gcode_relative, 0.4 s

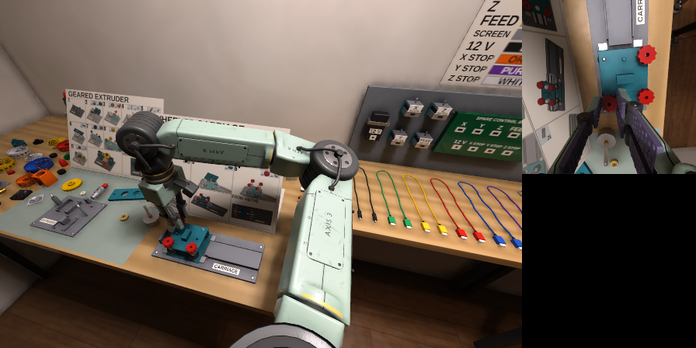R 507 313 86, 0 0 -100, -100 10 0, 22. Base. Camera 238 21 523, 73 18 -65, 24 -97 0

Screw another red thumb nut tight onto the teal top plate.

G91 G1 X2.4 Y-0.5 Z-2.1 A0.0 B0.0 C0.0 S16.2
